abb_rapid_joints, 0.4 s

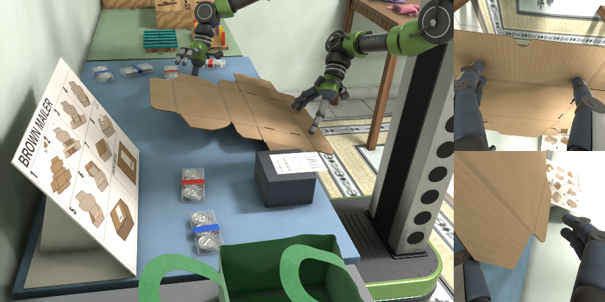R joints 6 27 38 35 -58 -86, 667 -106 894, 44 84 -32, 15 28 95, 95, tips 0 -57 146, 12 56 146, -12 56 146. L joints -67 -8 77 -36 -99 -6, 311 18 799, 50 -2 -87, -3 100 -4, 126, tips 0 75 145, 12 -74 147, -12 -74 147. Torso joints 784. Base. Camera 722 1138 1416, -13 -83 -54, -99 14 2
T_ROB_R: MoveAbsJ [6.1,26.8,38.4,35.3,-57.8,-86.1], vmax, fine, tool0;
T_ROB_R: g_MoveTo 95.2;
T_ROB_R: Set_thumb [0.0,-56.6,145.6];
T_ROB_R: Set_index [11.5,55.7,146.4];
T_ROB_R: Set_middle [-11.5,55.7,146.4];
T_ROB_L: MoveAbsJ [-66.5,-7.7,77.0,-36.4,-99.1,-6.2], vmax, fine, tool0;
T_ROB_L: g_MoveTo 126.1;
T_ROB_L: Set_thumb [0.0,75.4,145.3];
T_ROB_L: Set_index [11.5,-74.1,146.5];
T_ROB_L: Set_middle [-11.5,-74.1,146.5];
Set_torso [784.0];
Set_base [0.0,0.0,0.0];

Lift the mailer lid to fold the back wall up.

T_ROB_R: MoveAbsJ [6.9,26.7,40.4,36.0,-61.5,-88.7], vmax, fine, tool0;
T_ROB_R: g_MoveTo 94.8;
T_ROB_R: Set_thumb [0.0,-56.7,144.9];
T_ROB_R: Set_index [11.5,55.7,147.0];
T_ROB_R: Set_middle [-11.5,55.7,147.0];
T_ROB_L: MoveAbsJ [-65.7,-8.6,80.9,-40.5,-100.5,-5.9], vmax, fine, tool0;
T_ROB_L: Set_thumb [0.0,75.2,145.4];
